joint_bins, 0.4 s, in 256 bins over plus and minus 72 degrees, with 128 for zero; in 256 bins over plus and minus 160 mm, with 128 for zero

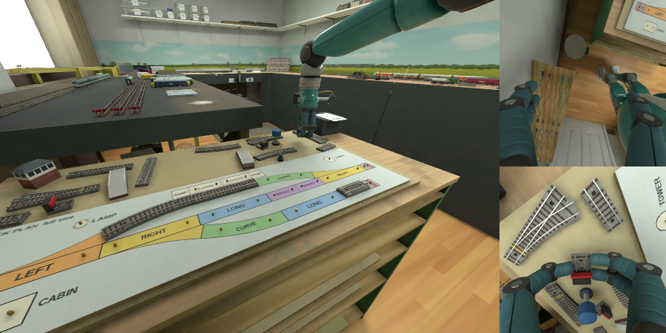R joints 68 77 -76 54 104 -73 -145, 478 -591 43, -2 1 -100, -70 71 2, 21, tips 0 -21 130, 12 17 130, -12 17 130. L joints 99 116 -60 127 123 -102 124, 272 377 342, 0 0 -100, -9 -100 0, 126, tips 0 75 145, 12 -74 147, -12 -74 147. Torso joints 473. Base. Head -43 30. Camera 174 -62 253, 64 -59 -49, -68 -73 0

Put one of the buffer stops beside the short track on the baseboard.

127 134 128 138 128 129 145 11 128 128 128 128 128 128 128 128 128 128 128 128 128 128 128 128 255 128 128 128 128 128 128 128 128 128 128 128 128 128 128 128
